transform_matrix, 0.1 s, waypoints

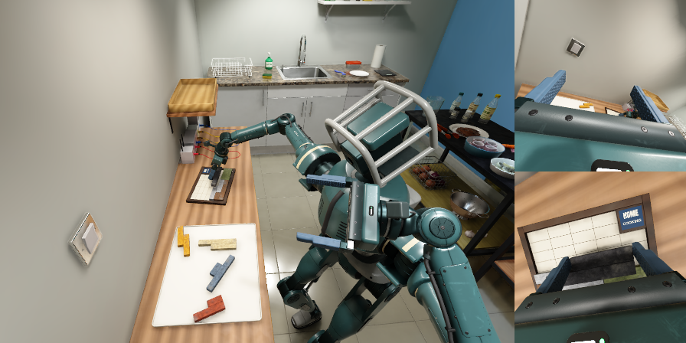R 340 -677 72, 35 -20 -92, -51 -86 -1, 103. L 353 130 537, 75 -66 -7, -59 -71 39, 110. Base. Camera 589 404 880, -34 -72 -60, -91 42 1
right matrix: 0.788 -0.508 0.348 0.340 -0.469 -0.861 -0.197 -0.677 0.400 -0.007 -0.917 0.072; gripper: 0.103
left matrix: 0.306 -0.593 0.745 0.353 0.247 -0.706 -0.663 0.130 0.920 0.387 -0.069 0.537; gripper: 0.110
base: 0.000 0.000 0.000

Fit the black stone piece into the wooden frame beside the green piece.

right matrix: 0.786 -0.513 0.346 0.321 -0.471 -0.859 -0.204 -0.707 0.402 -0.003 -0.916 0.065; gripper: 0.094
left matrix: 0.306 -0.592 0.745 0.353 0.247 -0.707 -0.663 0.131 0.920 0.387 -0.069 0.536
